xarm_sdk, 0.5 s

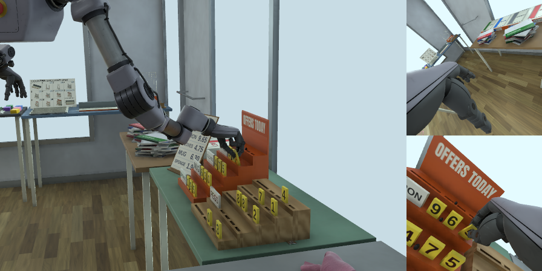R 408 -595 170, 17 -33 -93, 47 -80 37, 0, tips 16 39 124, 21 55 125, 5 54 125, -12 43 56, -28 40 51. L 592 425 346, 0 0 -100, -100 0 0, 96, tips 15 12 123, 26 -105 124, 5 -106 125, -16 -106 122, -40 -102 103. Base. Camera -1168 -868 547, 95 24 -19, 24 -97 -2
right.set_servo_cartesian([408.3, -595.3, 170.4, 158.3, 0.9, 30.2])
right.set_gripper_position(2)
right.move_thumb(15.5, 39.1, 124.0)
right.move_index(21.1, 55.0, 125.0)
right.move_middle(5.0, 53.5, 125.3)
right.move_ring(-11.8, 42.8, 55.8)
right.move_little(-27.8, 40.5, 50.9)
left.set_servo_cartesian([592.5, 424.5, 345.6, -180.0, 0.0, -90.0])
left.set_gripper_position(850)
left.move_thumb(15.0, 12.0, 123.1)
left.move_index(25.9, -105.4, 124.4)
left.move_middle(5.0, -106.2, 125.3)
left.move_ring(-16.1, -106.3, 121.7)
left.move_little(-39.7, -102.0, 103.2)
base.move(0.0, 0.0, 0.0)

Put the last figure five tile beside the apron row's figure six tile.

right.set_servo_cartesian([418.0, -600.2, 162.8, 169.0, 6.6, 31.9])
right.set_gripper_position(4)
right.move_thumb(22.5, 79.3, 100.0)
right.move_index(19.1, 33.6, 114.0)
right.move_middle(5.0, 33.0, 112.6)
right.move_ring(-11.7, 42.9, 55.8)
right.move_little(-27.6, 40.6, 50.9)
left.set_servo_cartesian([592.7, 424.6, 345.9, -180.0, 0.0, -90.0])
base.move(0.2, 0.1, 0.0)
